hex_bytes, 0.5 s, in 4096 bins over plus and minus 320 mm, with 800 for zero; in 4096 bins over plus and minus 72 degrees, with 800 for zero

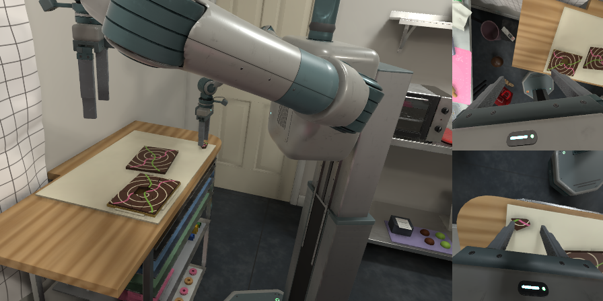R -51 585 1441, 0 100 -1, -22 -1 -98, 71. L -265 221 708, 0 100 0, -14 0 99, 128. Base. Camera 634, 4 40 92, 100 -10 0

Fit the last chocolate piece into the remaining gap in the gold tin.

80A7AA8048057FF803725802800801800800800000800800800
